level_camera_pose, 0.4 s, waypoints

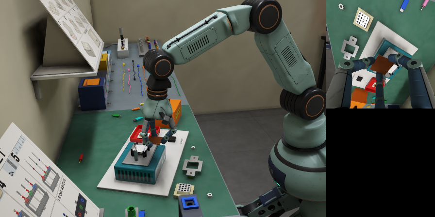R -43 513 874, -7 100 1, -97 -7 22, 39, tips 0 -23 144, 27 12 146, -27 12 146. Base. Camera 1469, -2 42 91, 100 4 0
R489628468493600501403493522039t500500500i500500500m500500500 B500500500

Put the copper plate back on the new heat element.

R476628480493600502403493522025t500505498i480495492m520496492
